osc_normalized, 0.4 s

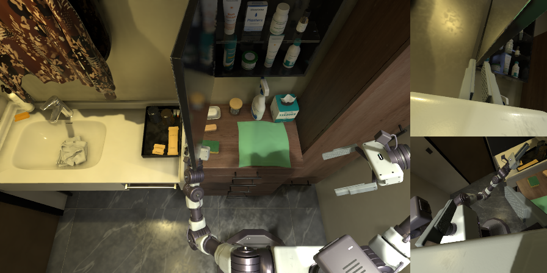R 313 -10 599, -10 86 -50, 97 -3 -25, 104. L 590 371 361, 73 -11 67, -20 -98 6, 14. Camera 116 336 1233, 44 1 -90, 0 -100 -1

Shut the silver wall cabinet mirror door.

[-0.001, 0.002, 0.000, 0.000, 0.000, 0.000, -1.00, -0.164, 0.115, 0.336, 0.000, -0.149, 0.026, 0.74]
